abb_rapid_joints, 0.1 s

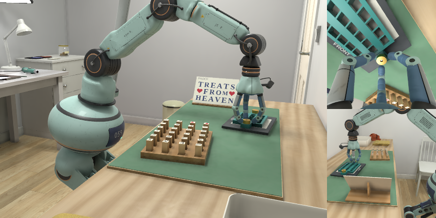R joints 9 36 70 2 63 67, 583 -95 53, 1 0 -100, 23 -97 0, 34, tips 0 -25 147, 22 13 146, -22 13 147. Torso joints 155. Base. Camera 652 -1195 345, -31 92 -24, 94 33 3
MoveAbsJ [9.2,36.2,69.6,2.1,62.6,66.5], vmax, fine, tool0;
g_MoveTo 34.3;
Set_thumb [0.0,-24.9,146.6];
Set_index [22.0,12.6,146.2];
Set_middle [-21.7,12.7,146.9];
Set_torso [155.4];
Set_base [0.0,0.0,0.0];

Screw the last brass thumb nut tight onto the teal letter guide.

MoveAbsJ [9.3,36.2,69.6,2.2,62.6,56.9], vmax, fine, tool0;
g_MoveTo 34.6;
Set_index [22.1,12.7,146.2];
Set_middle [-21.9,12.7,147.3];
